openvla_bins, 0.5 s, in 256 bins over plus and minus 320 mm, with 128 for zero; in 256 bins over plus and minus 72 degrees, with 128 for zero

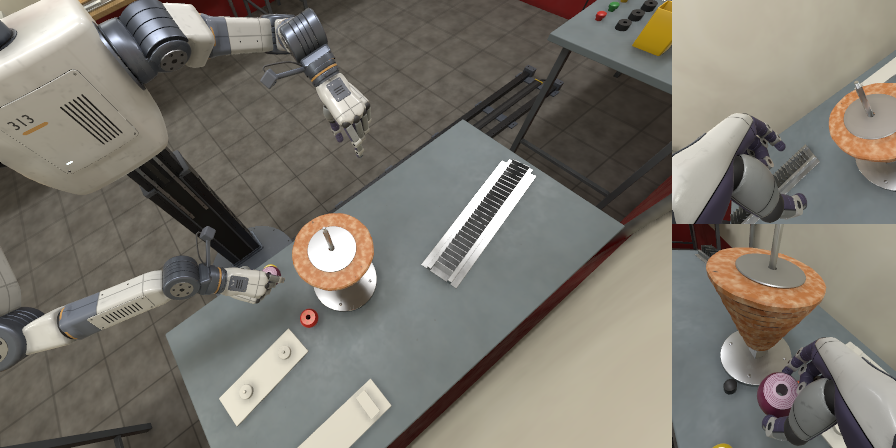R -176 138 800, 26 11 96, 94 18 -27, 35, tips 15 13 124, 15 81 125, 6 44 66, -10 41 60, -22 40 54. L 29 -175 667, 22 56 80, -56 -60 57, 39, tips 15 -10 124, 15 -83 125, 7 -44 74, -10 -41 66, -21 -39 60. Base. Camera 1634, -15 -46 -87

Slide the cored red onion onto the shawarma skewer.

141 96 85 121 136 143 52 128 128 128 128 128 128 128 128 128 128 128 128 128 128 128 128 128 128 128 128 128 102 128 128 128 128 128 128 128 128 128 128 128 128 128 128 128 128 128 128
